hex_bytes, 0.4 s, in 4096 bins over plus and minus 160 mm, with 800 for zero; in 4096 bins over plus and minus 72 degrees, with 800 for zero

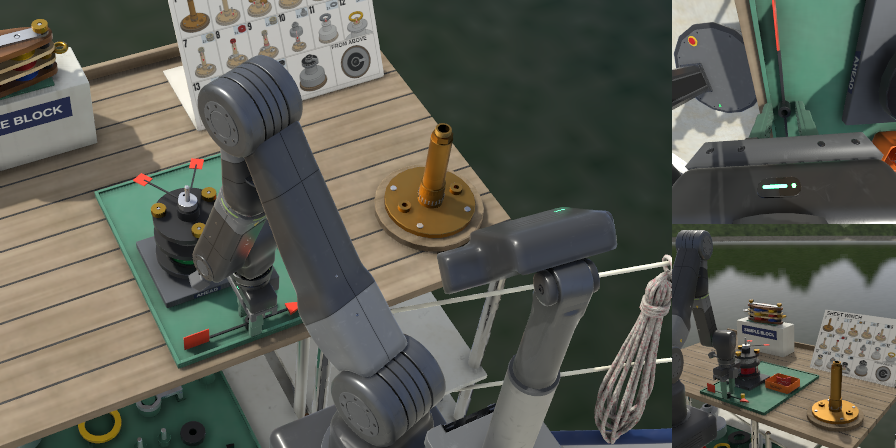R -46 1549 1113, 0 100 0, -45 0 89, 32. Base. Camera 1580, 5 76 65, 100 -6 0

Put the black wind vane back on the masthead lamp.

7FB7FE818800800800FEF800800800
